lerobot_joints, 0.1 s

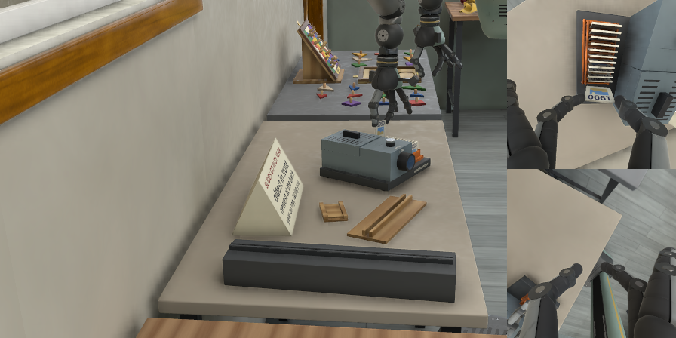R joints 102 85 -118 126 -76 -9 -94, 350 -412 192, 0 0 -100, -72 -70 0, 27, tips 0 -23 145, 23 99 132, 0 21 147, -23 103 129. L joints 92 -10 -118 93 -67 0 87, 397 -68 130, 3 11 -99, 27 96 11, 43, tips 0 44 145, 23 -103 128, 0 -17 146, -23 -103 128. Torso joints 842. Base. Camera -138 1845 702, 42 -84 -34, -90 -43 -6
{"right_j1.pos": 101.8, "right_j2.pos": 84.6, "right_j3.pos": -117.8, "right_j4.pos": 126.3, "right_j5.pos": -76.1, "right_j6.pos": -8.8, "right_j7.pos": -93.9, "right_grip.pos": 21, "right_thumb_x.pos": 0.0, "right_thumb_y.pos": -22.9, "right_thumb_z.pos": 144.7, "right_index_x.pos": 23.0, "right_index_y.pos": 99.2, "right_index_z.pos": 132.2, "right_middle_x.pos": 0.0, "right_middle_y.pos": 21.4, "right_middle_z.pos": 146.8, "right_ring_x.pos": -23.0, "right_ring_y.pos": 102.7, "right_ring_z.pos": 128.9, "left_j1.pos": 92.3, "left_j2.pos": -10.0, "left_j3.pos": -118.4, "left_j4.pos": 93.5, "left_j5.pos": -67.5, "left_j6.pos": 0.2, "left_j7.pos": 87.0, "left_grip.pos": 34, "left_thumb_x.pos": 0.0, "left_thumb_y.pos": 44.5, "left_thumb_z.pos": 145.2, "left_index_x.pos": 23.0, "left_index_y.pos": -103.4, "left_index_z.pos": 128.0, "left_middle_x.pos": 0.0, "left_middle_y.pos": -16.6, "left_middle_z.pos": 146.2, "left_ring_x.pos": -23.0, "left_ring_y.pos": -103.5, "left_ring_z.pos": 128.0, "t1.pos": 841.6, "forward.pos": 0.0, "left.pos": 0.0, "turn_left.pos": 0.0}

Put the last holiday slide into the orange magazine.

{"right_j1.pos": 101.8, "right_j2.pos": 84.6, "right_j3.pos": -117.8, "right_j4.pos": 126.3, "right_j5.pos": -76.0, "right_j6.pos": -8.8, "right_j7.pos": -94.0, "right_grip.pos": 21, "right_thumb_x.pos": 0.0, "right_thumb_y.pos": -23.0, "right_thumb_z.pos": 144.6, "right_index_x.pos": 23.0, "right_index_y.pos": 101.8, "right_index_z.pos": 129.8, "right_middle_x.pos": 0.0, "right_middle_y.pos": 21.3, "right_middle_z.pos": 146.8, "right_ring_x.pos": -23.0, "right_ring_y.pos": 102.7, "right_ring_z.pos": 128.9, "left_j1.pos": 91.0, "left_j2.pos": -10.0, "left_j3.pos": -119.3, "left_j4.pos": 92.4, "left_j5.pos": -66.4, "left_j6.pos": -0.8, "left_j7.pos": 86.1, "left_grip.pos": 23, "left_thumb_x.pos": 0.0, "left_thumb_y.pos": 37.8, "left_thumb_z.pos": 144.9, "left_index_x.pos": 23.0, "left_index_y.pos": -103.9, "left_index_z.pos": 127.9, "left_middle_x.pos": 0.0, "left_middle_y.pos": -8.1, "left_middle_z.pos": 143.3, "left_ring_x.pos": -23.0, "left_ring_y.pos": -103.5, "left_ring_z.pos": 127.9, "t1.pos": 841.6, "forward.pos": 0.0, "left.pos": 0.0, "turn_left.pos": 0.0}
